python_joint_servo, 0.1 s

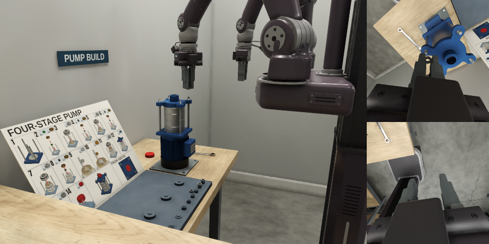R joints 25 2 19 132 1 26 -29, 287 -295 1042, 1 0 -100, 6 -100 0, 44. L joints -26 18 27 91 0 43 166, 416 13 1037, -1 1 -100, 65 76 0, 12. Torso joints 775. Base. Camera -24 996 1180, 41 -88 -26, -91 -42 0
right.servo_j([0.438, 0.036, 0.328, 2.312, 0.012, 0.456, -0.507])
right.gripper.move(0.044)
left.servo_j([-0.459, 0.319, 0.477, 1.595, -0.006, 0.759, 2.893])
left.gripper.move(0.012)
torso.move(0.775)
base.move(0.000, 0.000, 0.000)

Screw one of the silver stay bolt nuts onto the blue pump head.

right.servo_j([0.439, 0.036, 0.328, 2.311, 0.014, 0.456, -0.509])
left.servo_j([-0.470, 0.335, 0.484, 1.587, 0.002, 0.740, 2.901])
left.gripper.move(0.008)
